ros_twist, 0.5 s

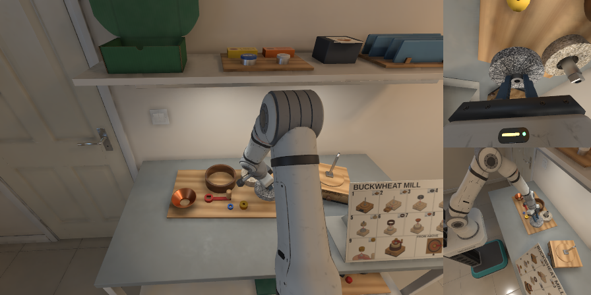R 609 -78 110, 22 -44 -87, 89 45 0, 26. Base. Camera 11 147 784, 79 -3 -61, -3 -100 0

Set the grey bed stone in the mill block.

twist: {linear: {x: 0.043, y: -0.185, z: 0.148}, angular: {x: 0.01, y: 0.00, z: -0.15}}
gripper: {position: 0.000}
cmd_vel: {linear: {x: 0.000, y: 0.000}, angular: {z: 0.000}}
